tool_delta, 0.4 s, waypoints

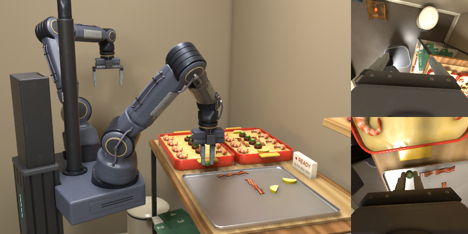R 117 530 1392, 0 100 0, 98 0 19, 20. L -318 336 1908, 0 100 0, 95 0 31, 110. Base. Camera 601, 0 25 97, 100 0 0

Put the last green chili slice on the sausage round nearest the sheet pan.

R606509463500500536498 L501501500 B500500500
